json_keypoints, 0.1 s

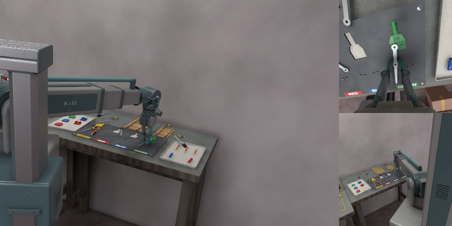R 491 -453 31, 1 0 -100, -59 -81 -1, 10. Base. Camera -797 -334 607, 94 -16 -31, -12 -98 13
{"arm": {"points": [489.7, -454.0, 151.2, 500.0, -441.2, 31.4, 482.0, -465.7, 31.1]}, "base": [0.0, 0.0, 0.000]}

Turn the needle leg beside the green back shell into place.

{"arm": {"points": [489.7, -454.2, 147.9, 499.1, -442.5, 28.0, 482.6, -464.8, 27.8]}, "base": [0.1, 0.1, 0.000]}
